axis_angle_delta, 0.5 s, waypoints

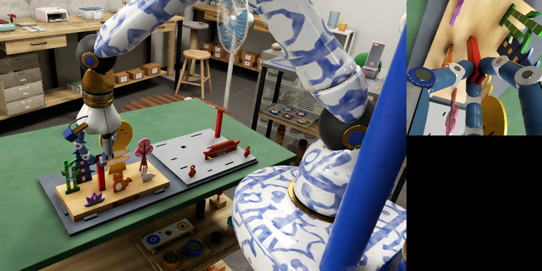R 443 330 903, 10 -2 -99, 99 0 10, 9, tips 0 -10 146, 13 7 147, -12 6 147. Base. Camera -202 575 1334, 67 -57 -47, -61 -79 9

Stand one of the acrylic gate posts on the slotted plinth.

position: 0.0 0.0 0.0; gripper: 1.7; thumb: 0.0 -0.5 0.0; index: 0.4 0.3 0.0; middle: -0.4 0.3 0.0
base: 0.0 0.0 0.0
